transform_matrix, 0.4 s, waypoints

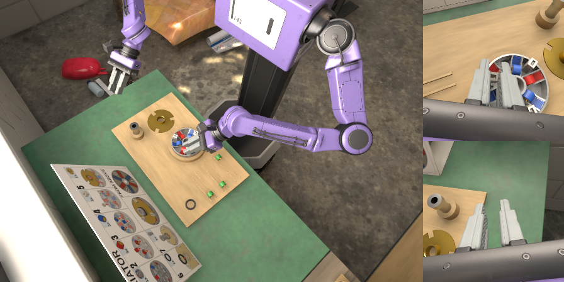R 544 -249 910, 75 15 -64, 20 -98 0, 21. L 519 78 863, 59 -46 -66, -61 -79 0, 15. Base. Camera 791 377 1714, -36 -27 -89, -67 74 5
right matrix: 0.632 0.199 0.749 0.544 0.126 -0.980 0.154 -0.249 0.764 -0.002 -0.645 0.910; gripper: 0.021
left matrix: 0.522 -0.614 0.591 0.519 -0.405 -0.789 -0.462 0.078 0.750 0.001 -0.661 0.863; gripper: 0.015
base: 0.000 0.000 0.000

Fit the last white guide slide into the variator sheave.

right matrix: 0.632 0.199 0.749 0.544 0.127 -0.980 0.154 -0.249 0.764 -0.002 -0.645 0.910
left matrix: 0.530 -0.603 0.596 0.519 -0.400 -0.798 -0.452 0.078 0.748 0.001 -0.664 0.858; gripper: 0.012
base: 0.001 0.000 0.000
